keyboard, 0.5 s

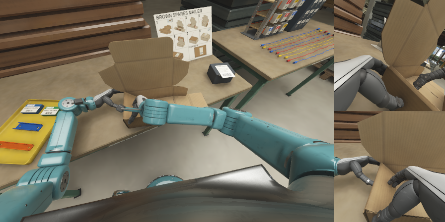R -154 420 279, -59 80 -2, 6 7 100, 83, tips 14 -4 125, 21 93 126, 4 95 125. L -208 437 357, 92 37 -13, -16 6 -99, 68, tips 14 -8 125, 21 -92 125, 4 -90 125. Base. Head -10 56. Camera 1310, 0 83 56, 100 0 0

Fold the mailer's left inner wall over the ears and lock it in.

R> a7 f9 s5 k12 q7 j2 x3 thumb 0 -4 -2 index 0 4 0 middle 0 1 0 L> z5 thumb 0 4 0 index 0 -3 0 middle 0 -2 0
